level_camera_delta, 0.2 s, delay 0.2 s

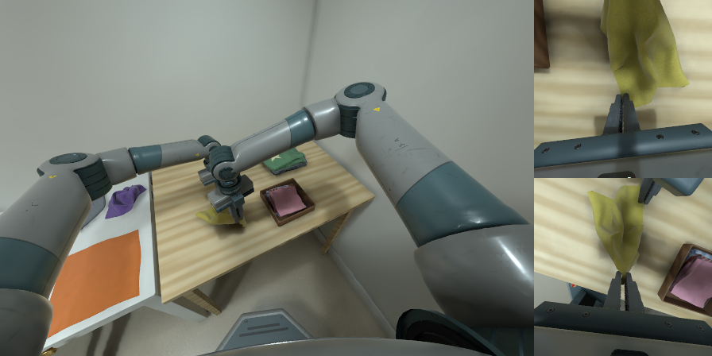R -104 560 331, 1 100 0, 79 0 62, 8. L -197 648 493, 4 99 -9, -81 -2 -59, 4. Base. Camera 663, 0 73 68, 100 0 0

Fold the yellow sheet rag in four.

R500500500500500500498 L524503510500500500503 B500500500
